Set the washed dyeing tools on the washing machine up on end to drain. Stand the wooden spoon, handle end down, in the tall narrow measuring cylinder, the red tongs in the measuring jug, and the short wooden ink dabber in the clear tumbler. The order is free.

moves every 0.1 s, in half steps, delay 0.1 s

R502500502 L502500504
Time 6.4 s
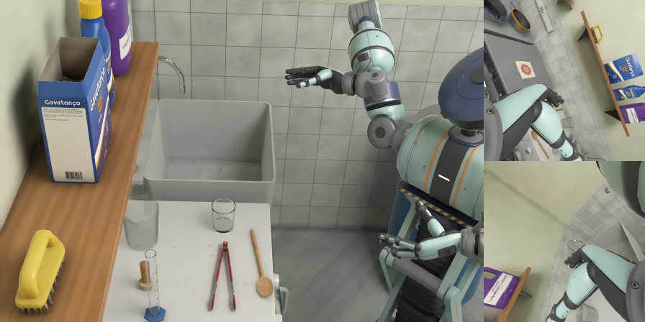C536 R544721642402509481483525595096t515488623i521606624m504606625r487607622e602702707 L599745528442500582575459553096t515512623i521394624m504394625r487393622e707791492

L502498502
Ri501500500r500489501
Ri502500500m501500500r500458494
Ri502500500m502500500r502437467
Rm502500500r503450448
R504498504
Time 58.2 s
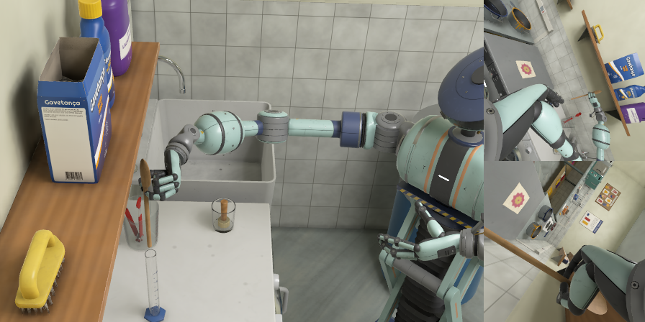C536 R447755559419502441559502419001t518534607i519555608m506545563r490543556e535770660 L599746528442500582575459553096t515512623i521394624m504394625r487393622e707791492

hold
hold
hold
hold
hold
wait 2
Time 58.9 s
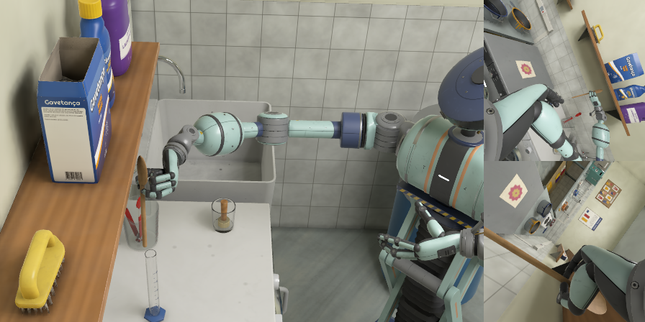C536 R447754559418500442558501418001t518534607i519555608m506545563r490543556e535770659 L599746528442500582575459553096t515512623i521394624m504394625r487393622e707791492

R506494503
hold
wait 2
R512506505498500498500
R515514507498500496500
R513514509498500496500
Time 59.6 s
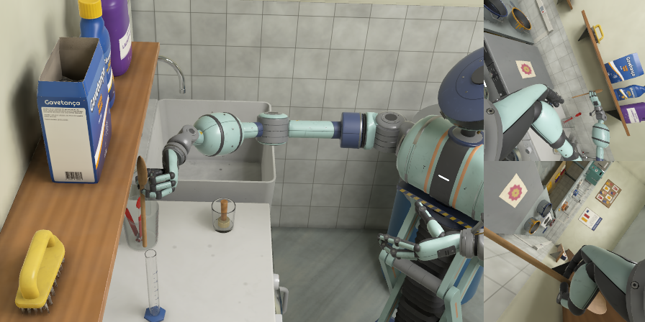C536 R447754559418501442558500418001t518534607i519555608m506545563r490543556e535770659 L599746528442500582575459553096t515512623i521394624m504394625r487393622e707791492

R509508507498502496500
R508512505
R506518503500500500500
R504528502
R506534503
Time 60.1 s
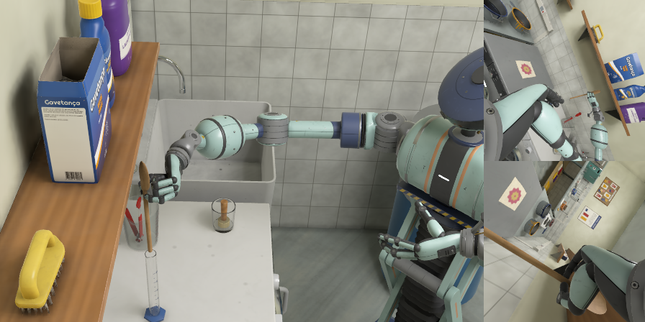C536 R448759559418503443557498418001t518534607i519555608m506545563r490543556e535773661 L599746528442500582575459553096t515512623i521394624m504394625r487393622e707791492

R506536505
R505530506
R506516505
hold
hold
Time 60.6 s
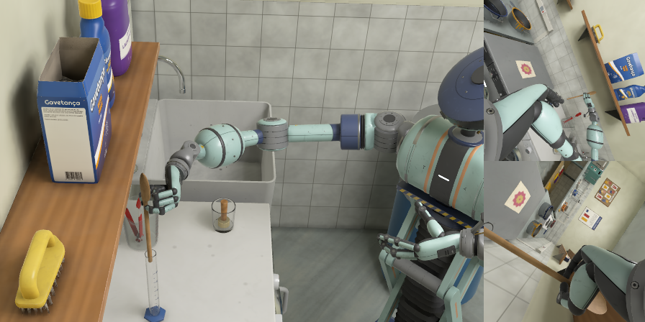C536 R448768559418503443557498418001t518534607i519555608m506545563r490543556e536778662 L599746528442500582575459553096t515512623i521394624m504394625r487393622e707791492

hold
R506512505
R506532505
R506556505
R506570505
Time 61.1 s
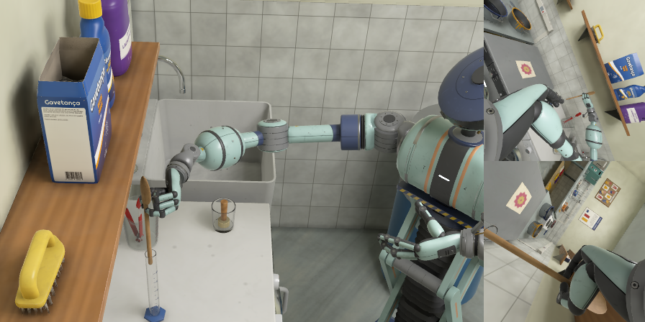C536 R448771559418503443557498418001t518534607i519555608m506545563r490543556e536780662 L599746528442500582575459553096t515512623i521394624m504394625r487393622e707791492

R506580505
R504580504
R506580505
R506576505
R506566503
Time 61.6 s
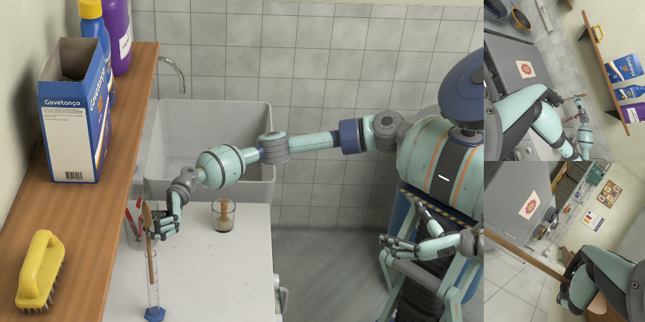C536 R448792559418503443557497418001t518534607i519555608m506545563r490543556e538791661 L599746528442500582575459553096t515512623i521394624m504394625r487393622e707791492

R506554505
R508540505
R506524505
R508510505
hold
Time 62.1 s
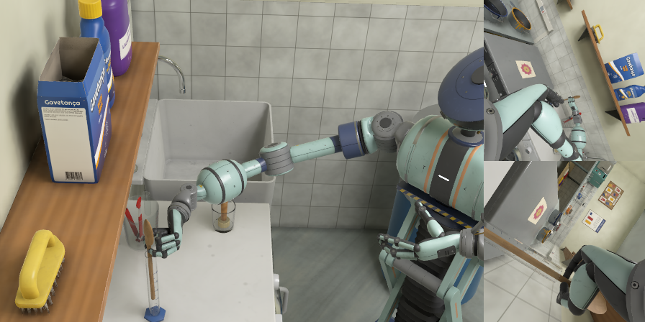C536 R448806559418503443557497418001t518534607i519555608m506545563r490543556e540799658 L599746528442500582575459553096t515512623i521394624m504394625r487393622e707791492

hold
hold
Rt501504498i501496498
Rt500501499i500499499
Rt500499500i500501500
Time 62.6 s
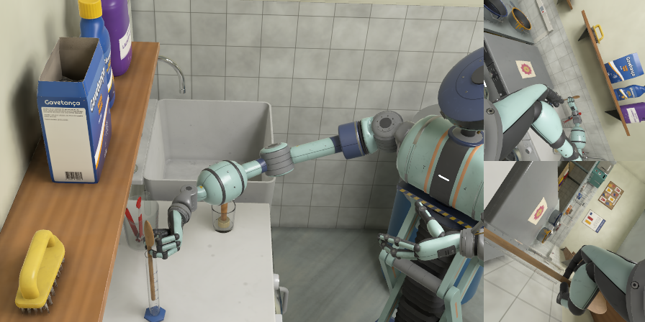C536 R448807559418503443557497418001t518534607i519555608m506545563r490543556e540799658 L599746528442500582575459553096t515512623i521394624m504394625r487393622e707791492

hold
R506496505t500498500
Ri500501500
Rt500496501i500503500
Rt500493501i499509499m500499503r500499503
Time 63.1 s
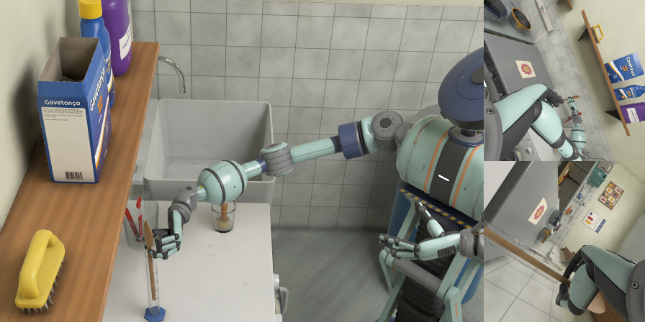C536 R448807559418503443557497418004t518532606i519557608m506545563r490543556e540799658 L599746528442500582575459553096t515512623i521394624m504394625r487393622e707791492

Rt499491500i498511499m500500506r500498506
Rt499491499i498512499m500500506r500498508
Rt498491501i498511500m500500506
Rt498490503i499511501m500499505r500500504
Rt498489508i498511506
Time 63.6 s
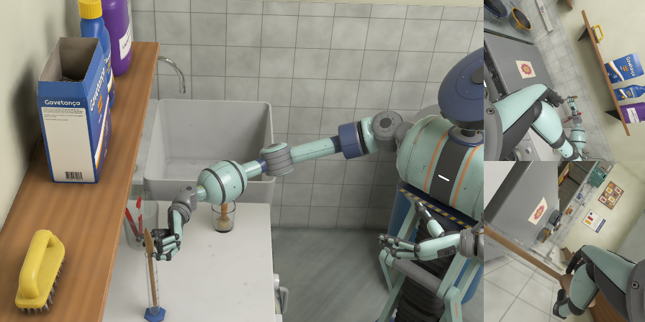C536 R448807559418503443557497418026t516518608i516574607m506544571r490540564e540799658 L599746528442500582575459553096t515512623i521394624m504394625r487393622e707791492

Rt498492508i499507507m500500502r500500502
Rt499497504i499504506
Ri500501502m500500501
Rt500501499
Rt501501499
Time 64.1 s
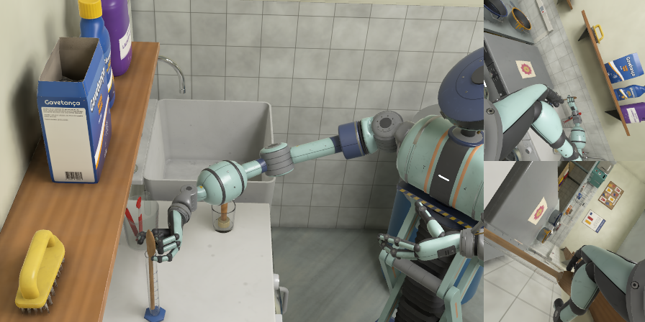C536 R448807559418503443557497418039t514510615i515583615m506543574r490540566e540799658 L599746528442500582575459553096t515512623i521394624m504394625r487393622e707791492

hold
hold
R521494516
R538490527
R556488543502502500500
R570486552502500498500
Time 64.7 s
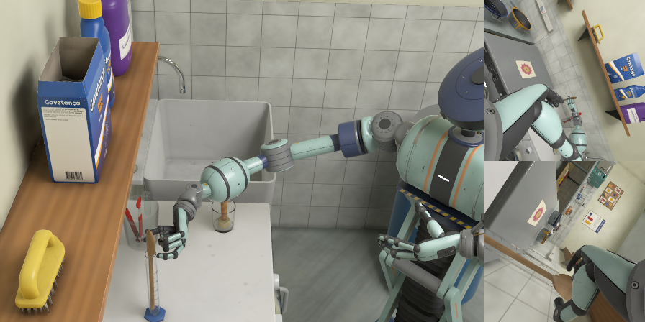C536 R455806564418503443557498418038t515511614i515583615m506543574r490540566e541799670 L599746528442499582575459552096t515512623i521394624m504394625r487393622e707791492

R577496559505500490500
R575508559510500481500
R568522554514500473500
R556530549517500471500
R545532542516500473500
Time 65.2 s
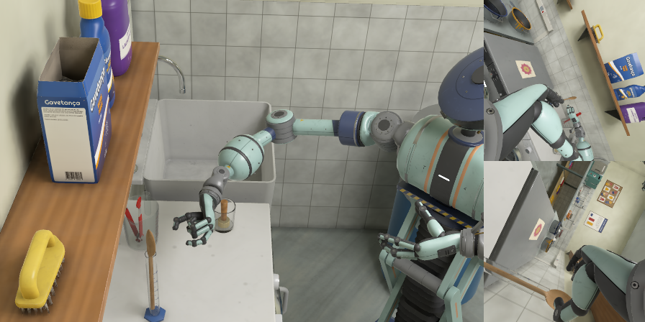C536 R471809577419520444556496417038t515511614i515583615m506543574r490540566e545790690 L599746528442499582575459553096t515512623i521394624m504394625r487393622e707791492

R535526535514500477500
R526518526510500483500
R518514520507500487500
R511508513
hold
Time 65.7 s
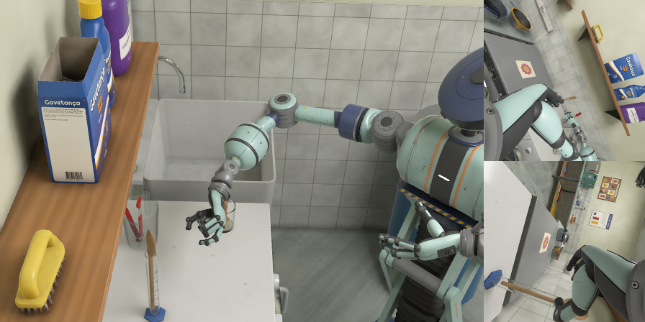C536 R478816584424539448555495417038t515511614i515583615m506543574r490540566e546780698 L599746528442499582575459553096t515512623i521394624m504394625r487393622e707791492

hold
hold
hold
hold
hold
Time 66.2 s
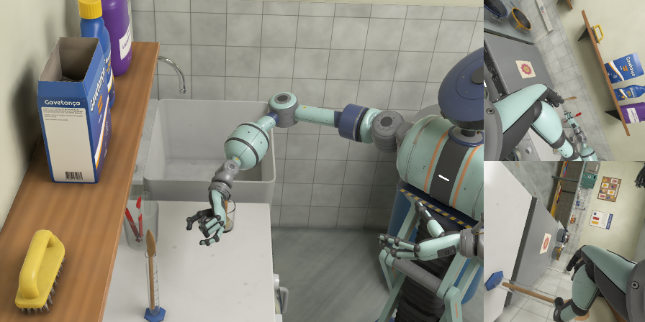C536 R479816584424539448555495417038t515511614i515583615m506543574r490540566e547780699 L599746528442500582575459553096t515512623i521394624m504394625r487393622e707791492

hold
hold
hold
hold
hold
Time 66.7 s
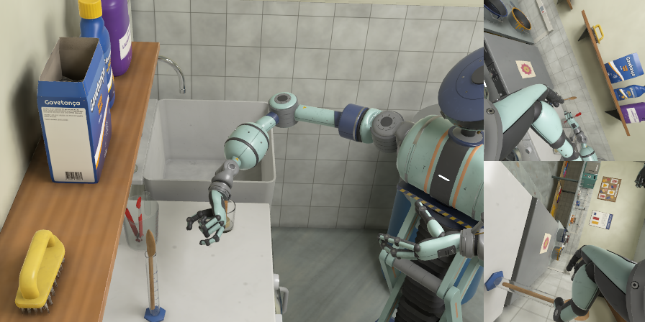C536 R479816584424539448555495417038t515511614i515583615m506543574r490540566e547780699 L599746528442500582575459553096t515512623i521394624m504394625r487393622e707791492

done
